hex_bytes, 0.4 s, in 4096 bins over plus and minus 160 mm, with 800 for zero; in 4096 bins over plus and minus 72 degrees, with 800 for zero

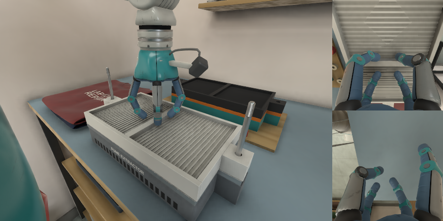R 313 20 43, 0 100 0, 100 0 10, 20, tips 0 -20 123, 75 0 122, 0 14 124, -32 0 123. L -19 151 286, -1 100 1, 9 1 -100, 43, tips 0 28 123, 28 0 123, 0 -28 123, -28 0 123. Base. Head 47 27. Camera 249, 0 45 89, 100 0 0

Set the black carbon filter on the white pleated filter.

800800800800800800D628008008008008008008008008008008008008067FA7BB800800800A7C800800800800800800800800800800800800800800800800800
